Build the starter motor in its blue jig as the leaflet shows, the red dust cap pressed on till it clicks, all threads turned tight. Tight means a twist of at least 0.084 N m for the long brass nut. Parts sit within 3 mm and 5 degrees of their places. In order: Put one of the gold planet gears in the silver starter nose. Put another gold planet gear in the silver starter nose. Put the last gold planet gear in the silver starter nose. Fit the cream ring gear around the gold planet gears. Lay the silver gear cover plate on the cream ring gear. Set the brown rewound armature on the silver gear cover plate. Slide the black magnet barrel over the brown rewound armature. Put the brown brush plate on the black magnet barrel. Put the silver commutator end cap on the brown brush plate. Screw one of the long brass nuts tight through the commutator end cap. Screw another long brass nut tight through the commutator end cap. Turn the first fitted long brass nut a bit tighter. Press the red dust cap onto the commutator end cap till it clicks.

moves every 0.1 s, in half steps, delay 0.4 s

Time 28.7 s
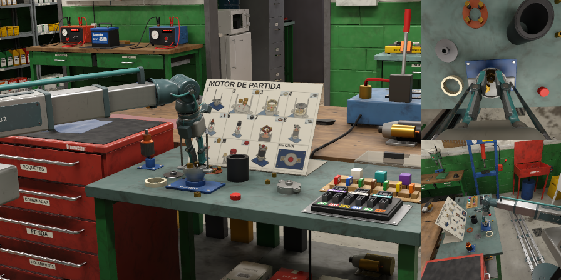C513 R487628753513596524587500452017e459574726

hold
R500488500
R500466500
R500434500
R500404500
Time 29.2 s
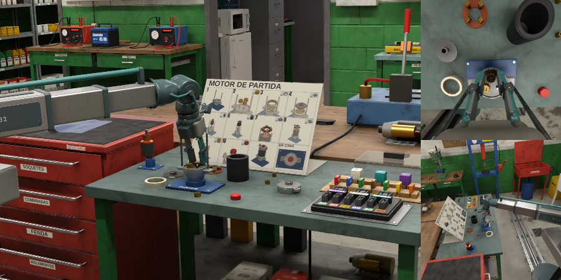C513 R487628753513596524587500452025e458574726

R500380500
R500368500
R500366494
R500372486
R501406470494504504509
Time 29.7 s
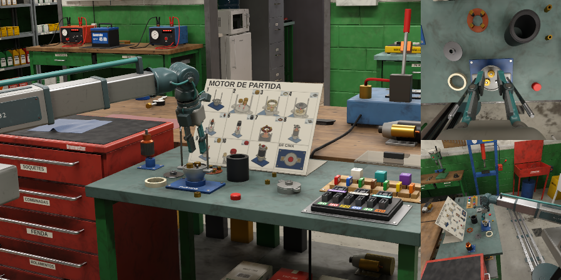C513 R487617753513596524587500452025e458567726

R499456452486514512500
R500514434478522517500
R500562422475526521500
R498590414473526521500
R499604410473528521500
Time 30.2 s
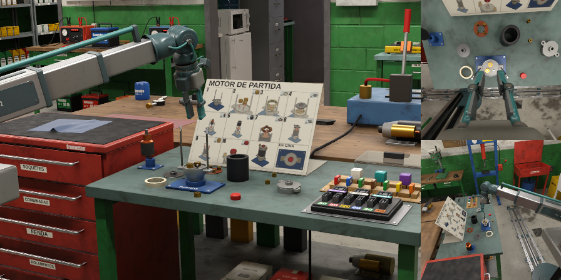C513 R487592750513597523587500450029e459544725

R498612416471528521500
R498622430471528523500
R499628452473526521500
R499630472480520517500
R498616486486514512500
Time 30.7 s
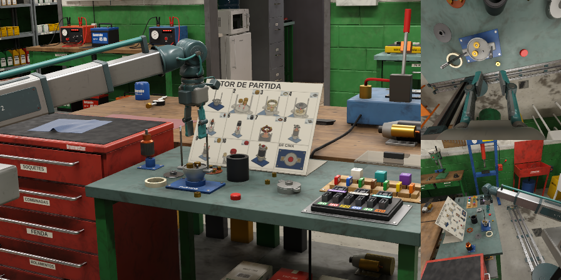C513 R487606734501600504576502435034e464552720

R498592494
R500562498
R500532500
R500514500
hold
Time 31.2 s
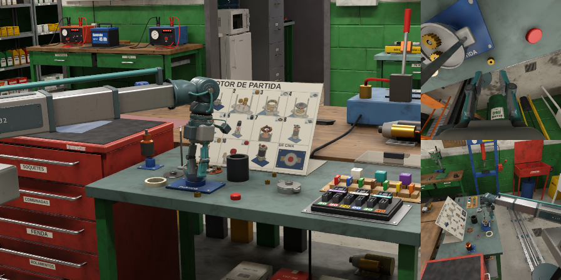C513 R487632726487599490565500424034e472574720

hold
hold
R500512500
R500524500
R500532500
R500530500
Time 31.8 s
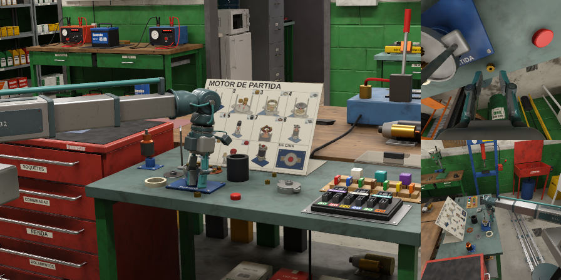C513 R487638725487599489565500424034e472581720

R500520500
hold
hold
R500502500500500500466
hold
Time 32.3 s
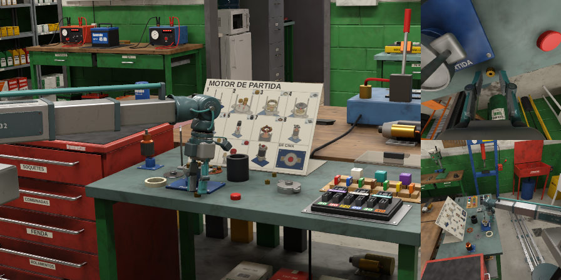C513 R487642725487598489565500424034e472585720

hold
hold
hold
hold
hold
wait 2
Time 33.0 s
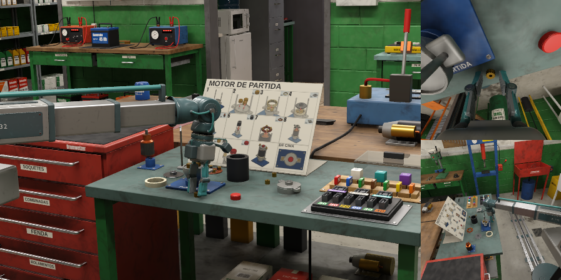C513 R487644725487599489565500424034e472586720

hold
R500496500
R500478500
R500454500
R500428500500496500500
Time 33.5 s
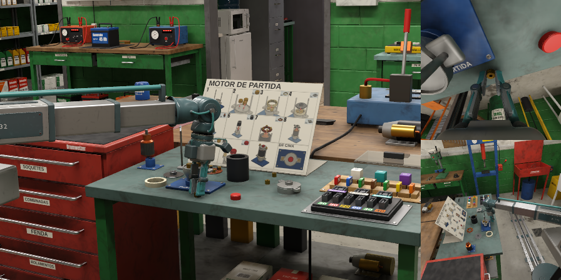C513 R487644725487599489565500424018e472586720

R500410500500490500500
R500406500500478500500
R500406500500466500500
R500410500500456500500
R500412500498452500500
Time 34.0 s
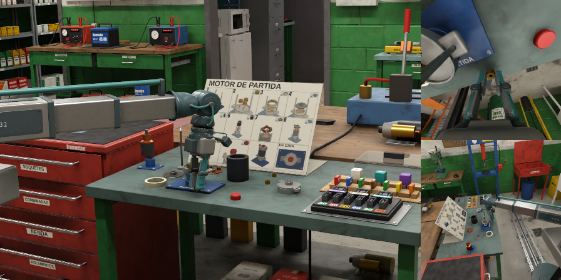C513 R487637725487599489565500424018e472581720

R500412500498452500500
R502412500500452500500
R500412500500452500500
R500412500500452500500
R500412500500452500500
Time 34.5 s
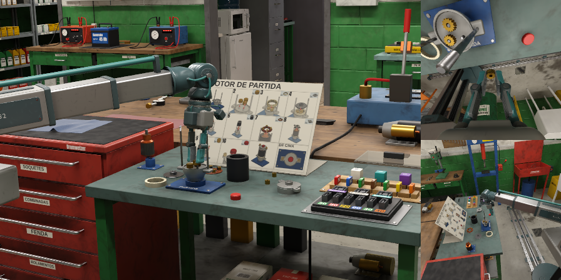C513 R487620725490599487579500438018e471564722

R502412500500452500500
R502414500500452500500
R500418504498452500500
R500428512498452500500
R499440524500452500500
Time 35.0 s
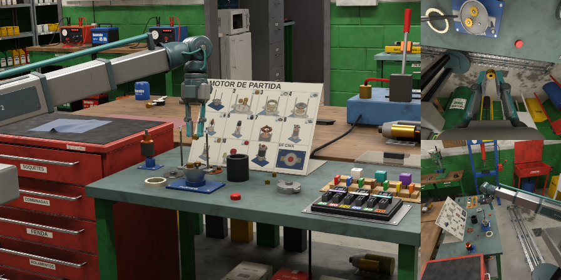C513 R487602725495599484595500469018e468548723

R501458538500452500500
R501474550500452500500
R500494564500452500500
R500510572500452500500
R500528568500456500500
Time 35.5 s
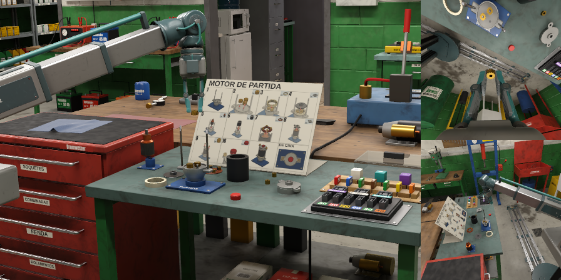C513 R487584727502598483600500507018e465534725

R500544562500462500500
R501572546500474500500
R501600532
R499622518
R500632508
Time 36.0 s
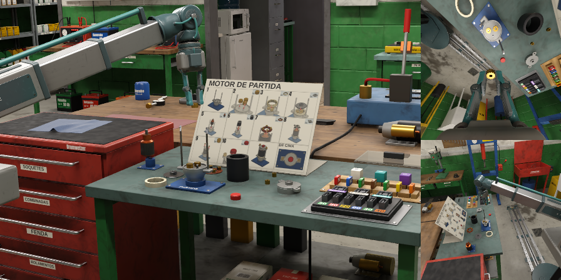C513 R487582740507598484592500540018e463533735

R500632502
R500626500
R500604498
R498578498
R498546500
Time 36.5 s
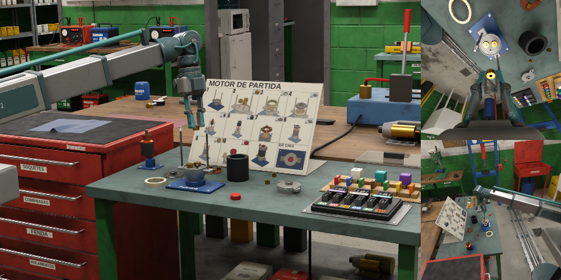C513 R487602746509598485587500550018e462551741

hold
hold
hold
hold
R502508498
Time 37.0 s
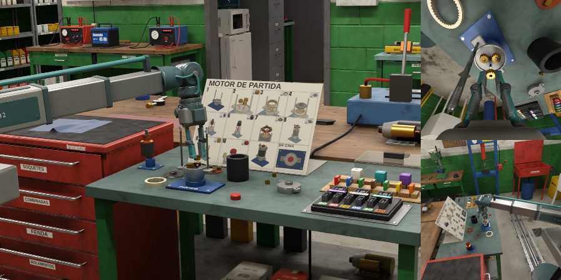C513 R487623746509598485587500550018e462568740

R502518498
R502526498
R500528500
R500522500
hold
hold
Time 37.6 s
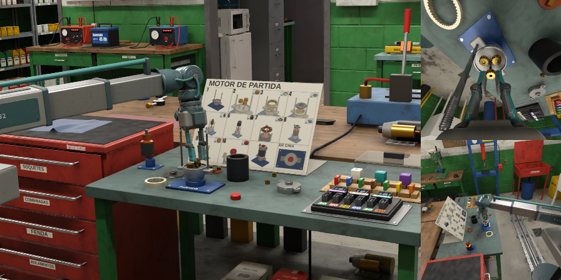C513 R487625746509598485587500550018e462570740

hold
R500500500500500500510
R500500500500500500507
hold
hold
R500496500
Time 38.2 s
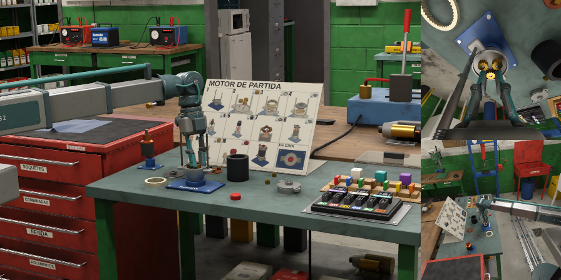C513 R487628746509598485587500550018e462573740

R500478500
R500452500
R500416500
R498388500
R492370502
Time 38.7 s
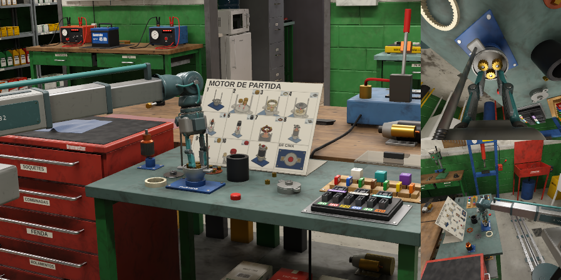C513 R487628746509598485587500550025e462573740

R480366507502498502500
R451382519506494504500
R419406532510490508540
R391440543514488510540
R377474551518486513540
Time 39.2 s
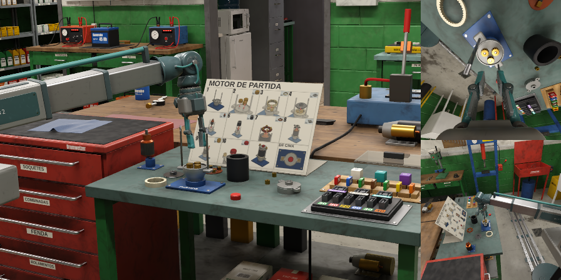C513 R487611746509598485587500550025e462558740

R379514551518486513540
R389552545516488510540
R421590532512492508532
R451618519
R480636507502498502500
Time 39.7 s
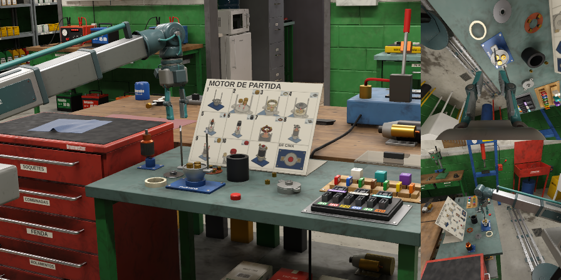C513 R471593753505600493583500555038e449542742

R492642504
R496640502
R498632500
R500608500
R500582500
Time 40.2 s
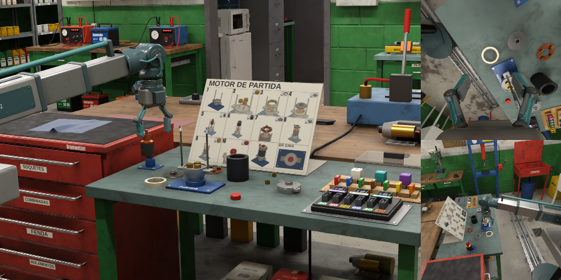C513 R455611759500600500580500560082e437558742

R500548500
hold
hold
hold
hold
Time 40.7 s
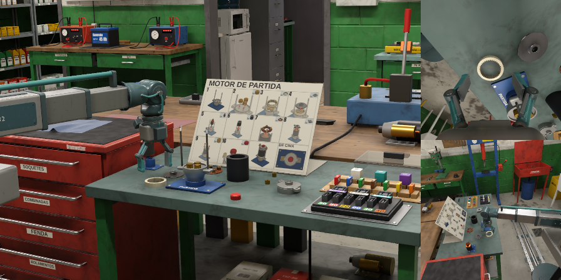C513 R455637759500600500580500560082e436579743

R500510498
R500522496
R500528496
R500528498
R500518500
hold
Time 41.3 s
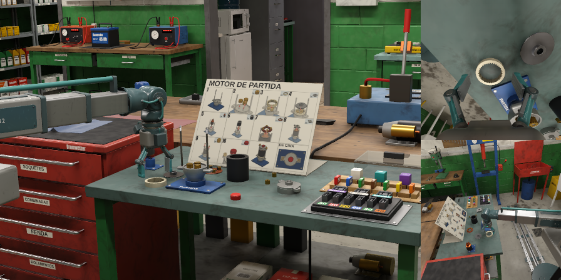C513 R455640759500600500580500560082e436582743

hold
R500500500500500500460
R500500500500500500460
R500500500500500500460
hold
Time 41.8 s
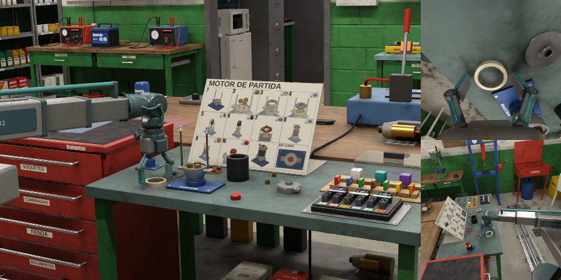C513 R455644759500600500580500560082e436586742

R500500500500500500460
R500500500500500500460
R500500500500500500490
R500500500500500500490
R500496500500500500490
R500478500
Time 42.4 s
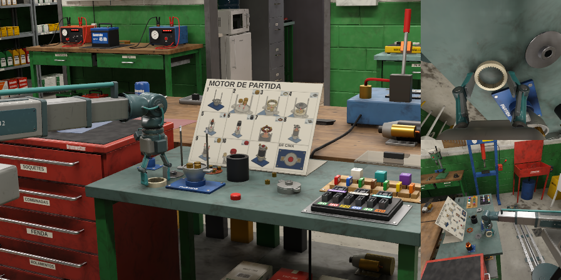C513 R455645759500600500580500560064e436586742

R500452500
R500416500
R500388500
R500370500
R500362500
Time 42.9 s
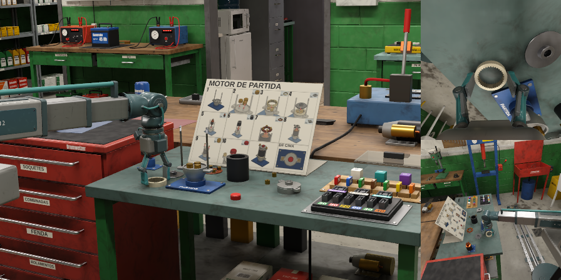C513 R455644759500600500580500560064e436585742

R506358498
R518360495
R538366487500504500500
R561376482500510500500
R585390474500516500500
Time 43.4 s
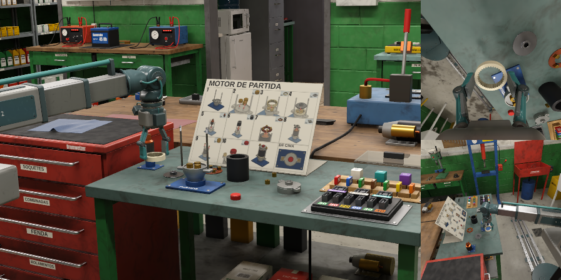C513 R455622759500600500580500560064e436567742

R603408471500518500500
R613432467500520500500
R615462465500522500500
R591522473
R561580482500510500500
